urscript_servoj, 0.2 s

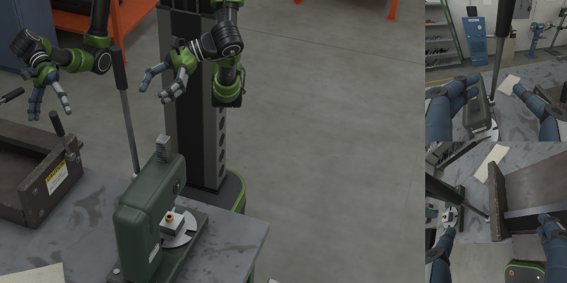R joints 9 14 118 65 -91 103, 607 -143 252, 54 35 -76, 1 -91 -41, 126, tips 0 -75 146, 12 74 147, -12 74 147. L joints 21 33 122 73 -102 73, 652 248 465, 91 -26 -32, -30 -95 -10, 53, tips 0 36 146, 12 -35 147, -12 -35 147. Torso joints 665. Camera 1718 856 1320, -71 -30 -64, -39 92 -1
servoj([0.1601, 0.2480, 2.0576, 1.1415, -1.5843, 1.7908]) # right
rq_move(0) # right
set_thumb([0.000, -0.075, 0.146]) # right
set_index([0.012, 0.074, 0.147]) # right
set_middle([-0.012, 0.074, 0.147]) # right
servoj([0.3725, 0.5714, 2.1292, 1.2697, -1.7770, 1.2658]) # left
rq_move(147) # left
set_thumb([0.000, 0.036, 0.146]) # left
set_index([0.012, -0.035, 0.147]) # left
set_middle([-0.012, -0.035, 0.147]) # left
set_torso([0.665])

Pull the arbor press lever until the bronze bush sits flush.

servoj([0.3498, 0.7507, 2.0432, 1.3196, -1.8017, 1.3213]) # left
